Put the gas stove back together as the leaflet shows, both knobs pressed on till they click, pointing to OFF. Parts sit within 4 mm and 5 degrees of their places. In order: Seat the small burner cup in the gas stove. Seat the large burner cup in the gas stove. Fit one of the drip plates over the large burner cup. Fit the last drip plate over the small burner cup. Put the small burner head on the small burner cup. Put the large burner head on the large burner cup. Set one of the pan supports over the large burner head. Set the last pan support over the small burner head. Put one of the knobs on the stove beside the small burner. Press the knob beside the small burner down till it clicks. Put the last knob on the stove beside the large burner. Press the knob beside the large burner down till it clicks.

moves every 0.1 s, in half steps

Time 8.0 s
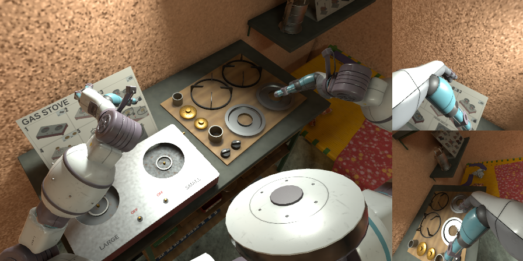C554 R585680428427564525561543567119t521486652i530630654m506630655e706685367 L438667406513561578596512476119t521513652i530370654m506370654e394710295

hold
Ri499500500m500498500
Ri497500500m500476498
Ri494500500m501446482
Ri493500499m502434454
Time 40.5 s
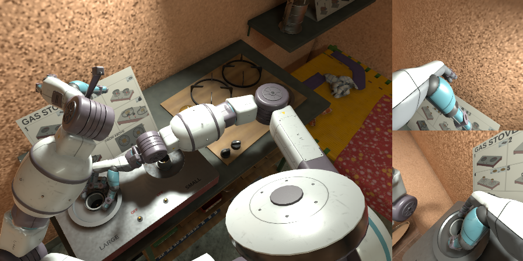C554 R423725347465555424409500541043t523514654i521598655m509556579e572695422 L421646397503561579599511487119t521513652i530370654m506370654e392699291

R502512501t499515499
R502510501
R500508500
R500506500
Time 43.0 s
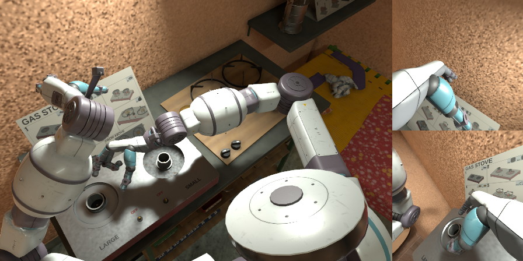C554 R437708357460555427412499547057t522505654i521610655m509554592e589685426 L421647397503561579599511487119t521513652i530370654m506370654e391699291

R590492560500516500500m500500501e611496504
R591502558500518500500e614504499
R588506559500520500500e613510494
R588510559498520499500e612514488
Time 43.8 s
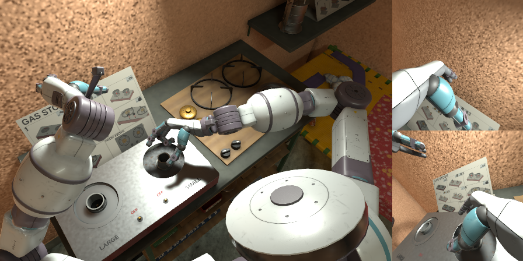C554 R478711386438555444432499574057t522505654i521610655m509554593e639690420 L421647397503561579599511487119t521513652i530370654m506370654e391699291

R587518558500520500500e604510460
R587516558498520499500
R587518558498520499500
R587516558501522498500
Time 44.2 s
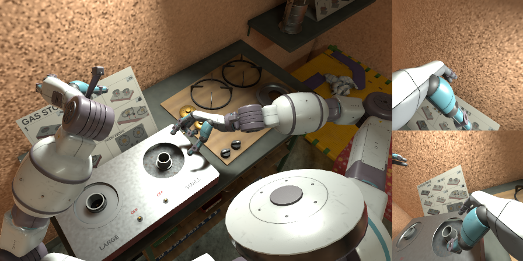C554 R494714397431555453443499582057t522505654i521610655m509554593e662693410 L421646397503561579599511487119t521513652i530370654m506370654e391699291

R587516558501522498500e591502442
R587516558500520500500e585496438
R587516558500520500500e579496436
R587518558500522500500e574494436
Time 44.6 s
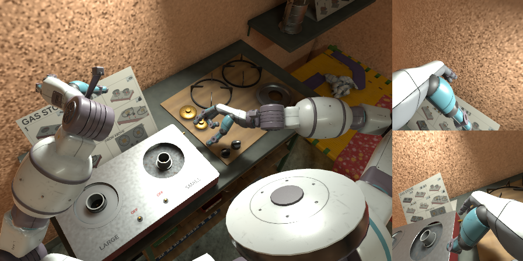C554 R516718412424555466459499591057t522505654i521610655m509554593e681693397 L421647396503561579599511487119t521513652i530370654m506370654e391699291

R585518556500522500500
R587514558500522500500
R587514558501522498500
R587518558499522497500
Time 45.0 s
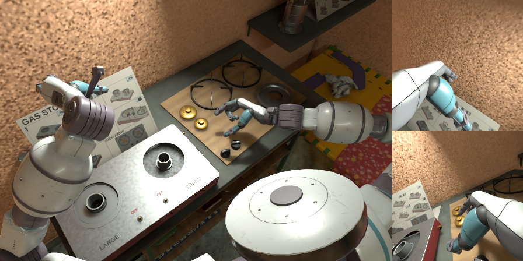C554 R535721426419555480475499597057t522505654i521610655m509554593e695692382 L421646397503561579599511487119t521513652i530370654m506370654e391699291

R584516558500522500500
R584516558500522500500
R585516556500522500500
R587516558500522500500
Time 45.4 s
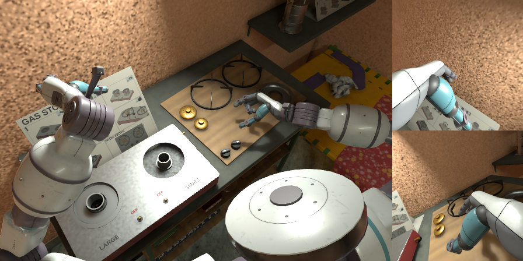C554 R551724437417555491489499599057t522505654i521610655m509554593e704690369 L421647397503561579599511487119t521513652i530370654m506370654e391699291

R586518559500522500500
R584516558501522498500
R584516558501522498500
R585516556500522500500
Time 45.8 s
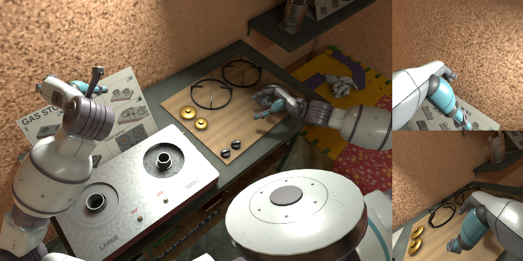C554 R572728452417555507508499600057t522505654i521610655m509554593e710688359 L421647397503561579599511487119t521513652i530370654m506370654e391699291

R587516558500520500500
R586516559500520500500e513498473 Le502500501
R584516558500516500500e511502476
R584516558501512498500
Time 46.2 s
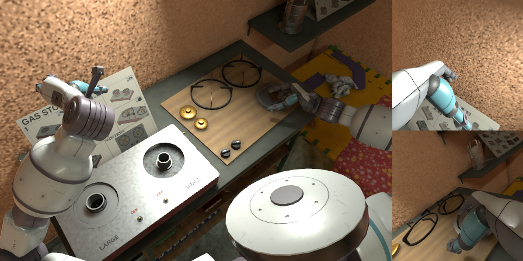C554 R589731464418555517519499598057t522505654i521610655m509554593e713687353 L421646397503561579599511487119t521513652i530370654m506370654e392699291

R584518558499510497500
R578516557
R552510538500504500500
hold
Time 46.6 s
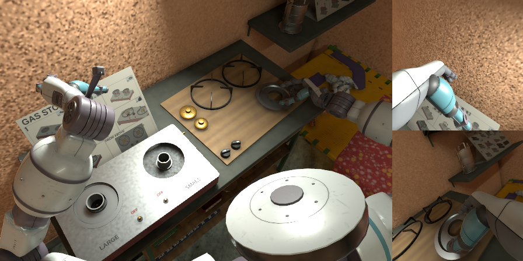C554 R605735475419555520524500597057t522505654i521610655m509554593e713685351 L421646397503561579599511487119t521513652i530370654m506370654e392699291

R502498501
hold
R500500500
R513504506
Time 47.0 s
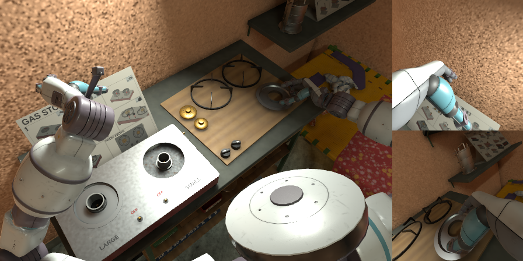C554 R605735475419555521524499597057t522505654i521610655m509554593e714685351 L421646397503561579599511487119t521513652i530370654m506370654e392699291

R527506513
R524504511
hold
hold
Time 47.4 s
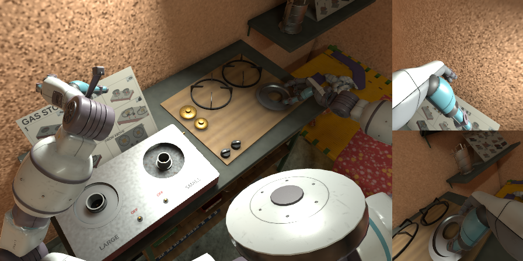C554 R609735477419555521524499597057t522505654i521610655m509554593e714684350 L421646397503561579599511487119t521513652i530370654m506370654e392699291

hold
R486504503t500499500i500499500
R473508509t500503500i500496500
R459516512
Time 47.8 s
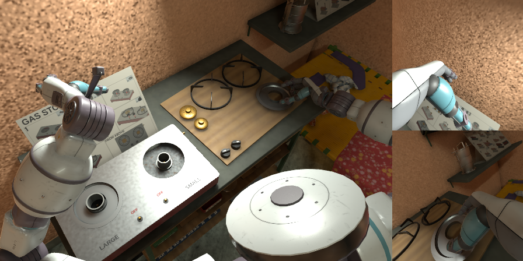C554 R605736478419555521524499597055t522506654i521608655m509554593e713685352 L421646396503561579599511487119t521513652i530370654m506370654e392699291

R455526514500502500500i500497500
R467528510t500503500
R486524503t499501500i500497500m500500499
R498516499t500506500i501493500m500500497
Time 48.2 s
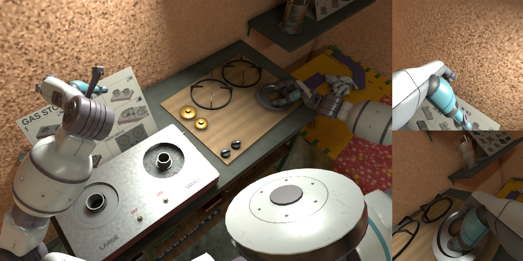C554 R599742480419555521525499597051t522509654i522604655m509554592e710688359 L421647397503561579599511487119t521513652i530370654m506370654e392699291

Rt500501500i500501500m499500500
Rt499501500i500503500m500500501
R500502500i499504500
Ri499499500
R500502500501500498500t498504500i499496500
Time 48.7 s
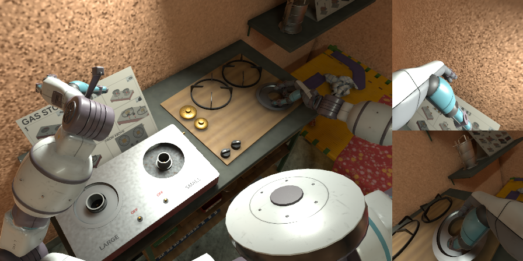C554 R599742480419555521525499597049t523510654i522605655m509554593e710688359 L421646397503561579599511487119t521513652i530370654m506370654e392699291

R500504500
Ri500496500
Rt498504500i500496500
Ri500501500
Ri500501500
Rt498502500i500497500
Rt499507499i501491499m500500497
Rt499512499i501485499m500499496
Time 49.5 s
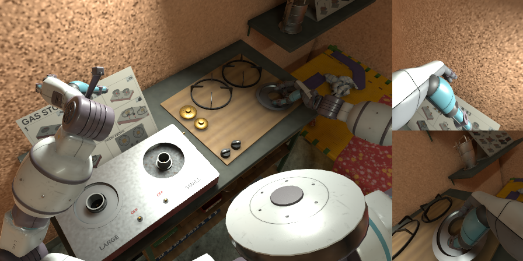C554 R599742480420555521525499597044t523514654i522601655m509555592e710688359 L421646396503561579599511487119t521513652i530370654m506370654e392699291

Rt499513499
R500500500t499515499i501485499m500500496
R495486497m500500496
R486470489m500500496
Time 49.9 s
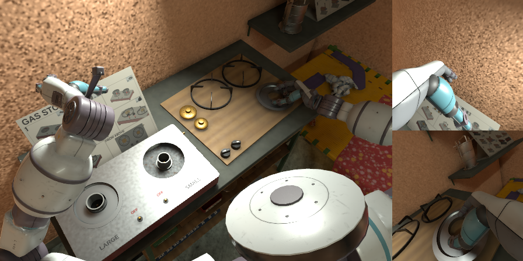C554 R599742480420556521525499597042t523514654i522600655m509554587e710688358 L421646397503561579599511487119t521513652i530370654m506370654e392699291

R462462471500498500500m500500496
R437464450500494500500
R422468441500490500500m500500496
R417472440500488500500
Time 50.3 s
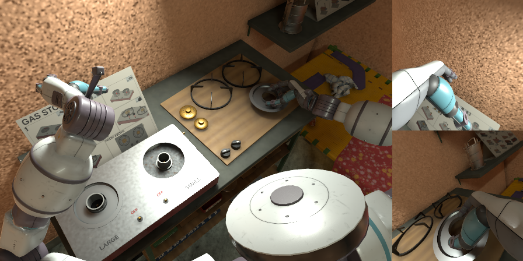C554 R587734470419556518521499598042t522514654i522600655m509554582e710688359 L421646397503561579599511487119t521513652i530370654m506370654e392699291

R417478440500484500500m500501497
R416478439500478500500
R417480437500478500500
R418480438500478500500
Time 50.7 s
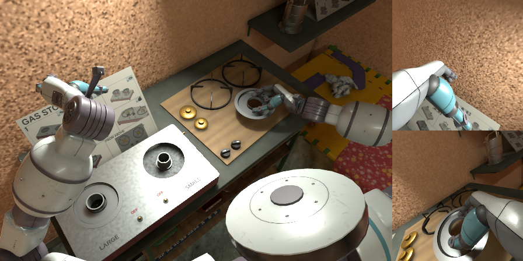C554 R569729456417556507508498600043t522514654i522600655m509555579e707689364 L421646397503561579599511487119t521513652i530370654m506370654e392699291

R415482439499478502500
R415480439499478502500t502515499m500501499
R415482439500478500500e473506547
R416482439500478500500e469500549
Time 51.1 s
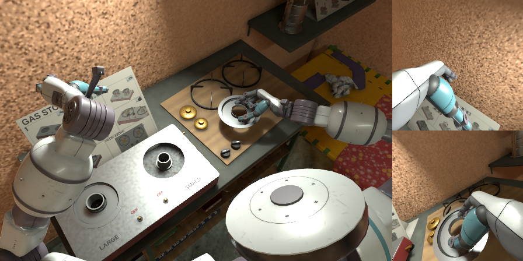C554 R552726444417556495494499600043t522514654i522600655m509556579e702691373 L421646397503561579599511487119t521513652i530370654m506370654e392699291

R415482439500478500500e462504552
R417484437500478500500
R417484437500478500500
R415482439499478502500
